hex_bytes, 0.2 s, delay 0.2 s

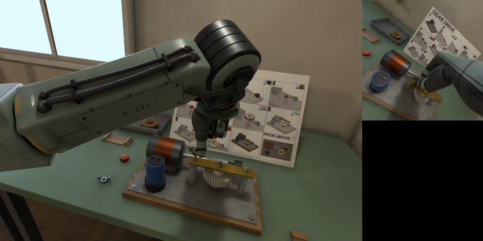R 69 275 379, 0 100 0, 26 0 97, 0, tips 19 48 149, 22 65 150, 8 53 79, -13 51 70. Camera 410, 3 47 88, 100 -7 0

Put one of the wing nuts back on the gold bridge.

7FC7FF838800800800FFF80080080080080080080080080D800800800
